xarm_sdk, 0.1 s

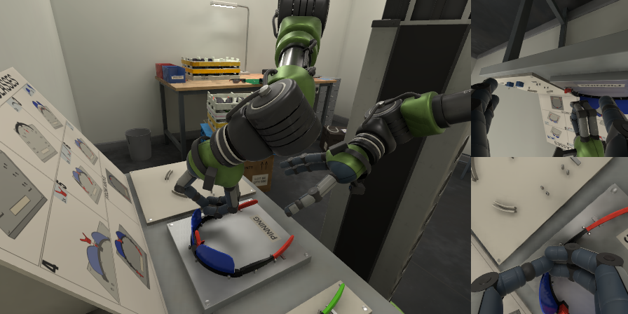R 412 -130 32, -3 -32 -95, -67 71 -22, 0, tips 0 -4 128, 12 3 130, -12 5 131. L 244 -70 48, 53 -63 -57, 73 68 -6, 126, tips 0 75 145, 12 -74 147, -12 -74 147. Base. Camera 614 184 313, -59 -69 -43, -77 63 4
right.set_servo_cartesian([412.4, -130.0, 31.6, -167.0, -13.9, -139.5])
right.set_gripper_position(0)
right.move_thumb(0.0, -4.4, 128.1)
right.move_index(11.5, 3.4, 129.8)
right.move_middle(-11.5, 5.1, 131.0)
left.set_servo_cartesian([243.5, -70.1, 47.9, -173.7, 55.0, 138.1])
left.set_gripper_position(850)
left.move_thumb(0.0, 75.2, 145.4)
left.move_index(11.5, -74.1, 146.5)
left.move_middle(-11.5, -74.1, 146.5)
base.move(0.0, 0.0, 0.0)

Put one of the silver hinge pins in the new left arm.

right.set_servo_cartesian([412.0, -130.4, 29.8, -166.9, -14.0, -139.5])
right.move_thumb(0.0, -1.1, 126.3)
right.move_index(11.5, 0.9, 128.7)
right.move_middle(-11.5, 0.5, 128.0)
left.set_servo_cartesian([243.3, -70.3, 48.0, -173.9, 55.0, 138.0])
base.move(0.0, -0.1, 0.0)
